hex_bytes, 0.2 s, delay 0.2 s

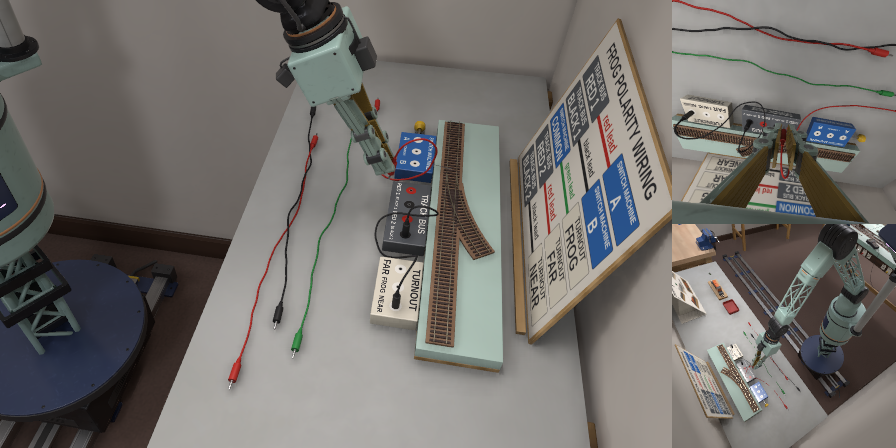R 79 624 741, 43 90 -5, 13 0 99, 10. Base. Camera 1595, 0 73 69, 100 0 0

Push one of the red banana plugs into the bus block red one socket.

7CD82C8B68217CE822FF4800800800
